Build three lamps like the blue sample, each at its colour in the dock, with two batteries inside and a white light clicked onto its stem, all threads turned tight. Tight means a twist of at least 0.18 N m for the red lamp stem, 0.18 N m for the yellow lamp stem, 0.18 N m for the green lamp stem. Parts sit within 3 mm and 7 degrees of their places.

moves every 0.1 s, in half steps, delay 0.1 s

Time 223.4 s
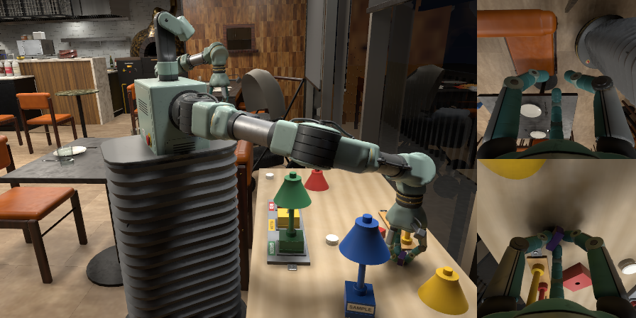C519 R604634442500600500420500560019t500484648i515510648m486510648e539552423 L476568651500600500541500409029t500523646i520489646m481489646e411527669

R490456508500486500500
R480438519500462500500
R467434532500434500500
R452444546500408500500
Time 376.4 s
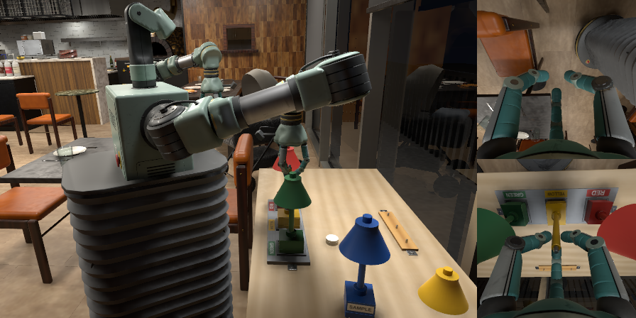C519 R536592488500600500559500581017t500483645i514508645m486508646e551518421 L472568599500600500541500409029t500523646i520489646m481489646e406527618

Rt500497502i503502502m501499502
Rt500502499i497498498m502499498
Rt500509496i490494494m510494494
Rt500514493i484490490m515491490
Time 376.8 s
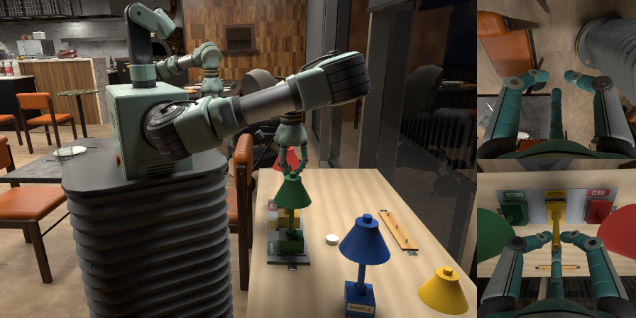C519 R536592488500600500559500581012t500485646i512507646m489506646e550518421 L472568599500600500541500409029t500523646i520489646m481489646e406527618

Rt500508497i490494495m510494495
R498496498502524500500t500508497m509495495
R498496498502568500500
R498498498500610500500t500508496
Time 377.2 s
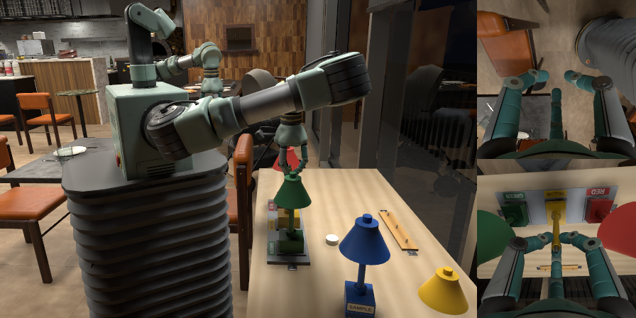C519 R536592488500600500564500577009t500486646i511506645m491506645e551518421 L472568599500600500541500409029t500523646i520489646m481489646e406527618

R498498498500634500500
R498498498500642500500
R498498498500644500500i488494494m509493494
R498498498500646500500t500509495i487493492m511492493
